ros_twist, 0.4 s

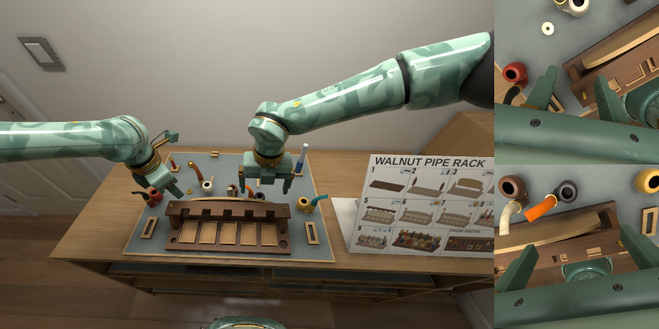R 438 -35 164, 0 0 -100, 1 -100 0, 105. L 437 221 155, 15 -14 -98, -70 -71 0, 48. Base. Camera 144 3 578, 68 2 -73, 3 -100 0

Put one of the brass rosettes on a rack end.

right_twist: {linear: {x: 0.000, y: 0.000, z: 0.000}, angular: {x: 0.00, y: 0.00, z: 0.00}}
right_gripper: {position: 0.105}
left_twist: {linear: {x: 0.156, y: 0.016, z: -0.116}, angular: {x: -0.16, y: -0.16, z: -0.02}}
left_gripper: {position: 0.048}
cmd_vel: {linear: {x: 0.000, y: 0.000}, angular: {z: 0.000}}
